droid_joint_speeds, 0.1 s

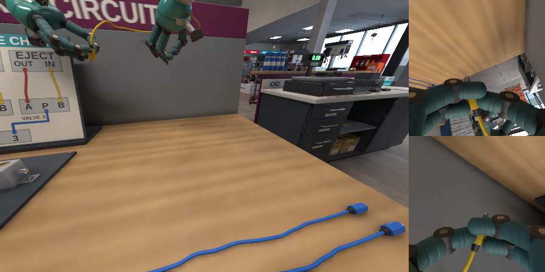R joints 114 29 -88 67 -97 46 105, 658 110 1092, 59 40 -71, -74 61 -28, 0, tips 0 -9 131, 12 0 128, -12 12 131. L joints 83 65 -53 53 -50 86 -6, 599 280 1095, 12 -74 -66, 94 -12 31, 0, tips 0 8 130, 12 1 128, -12 -13 131. Torso joints 474. Base. Head 0 26. Camera 200 0 1058, 90 0 -43, 0 -100 0

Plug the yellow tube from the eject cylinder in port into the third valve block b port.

[0.00, 0.00, 0.00, 0.00, 0.00, 0.00, 0.00, 1.00, 0.000, 0.019, -0.010, 0.000, -0.018, -0.009, 0.000, -0.020, -0.010, 0.00, 0.00, 0.00, 0.00, 0.00, 0.00, 0.00, 1.00, 0.000, 0.000, 0.000, 0.000, 0.000, 0.000, 0.000, 0.000, 0.000, 0.000, 0.000, 0.000, 0.00, 0.00, 0.00]
